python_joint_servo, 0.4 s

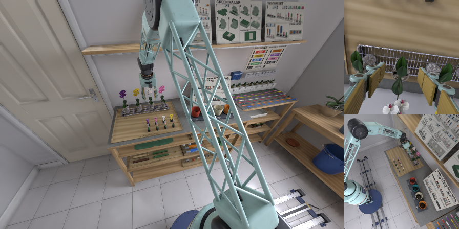R joints -11 44 86 -5 36 15, 975 167 183, 26 0 -97, 0 100 0, 78. Torso joints 155. Camera 62 189 744, 74 -18 -65, -24 -97 0
arm.servo_j([-0.193, 0.762, 1.494, -0.088, 0.631, 0.256])
arm.gripper.move(0.078)
torso.move(0.155)

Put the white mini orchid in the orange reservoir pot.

arm.servo_j([-0.183, 0.855, 1.407, -0.071, 0.620, 0.235])
